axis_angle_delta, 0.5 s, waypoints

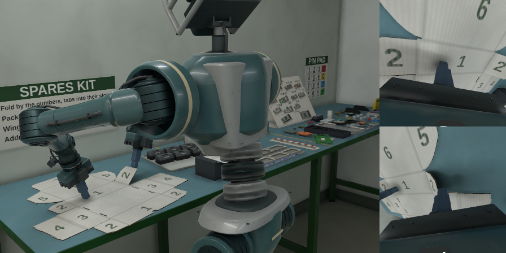R 526 -161 858, 0 34 -94, 1 -94 -34, 0. L 523 80 817, 1 -34 -94, 0 -94 34, 0. Base. Camera -562 891 1346, 60 -77 -22, -79 -61 -2

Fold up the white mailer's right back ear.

right position: -0.1 8.0 -1.4; rotation: 0.81 0.29 0.51 0.6
left position: -0.2 0.0 1.4; rotation: 0.35 0.91 -0.21 0.1
base: 0.1 0.0 0.0
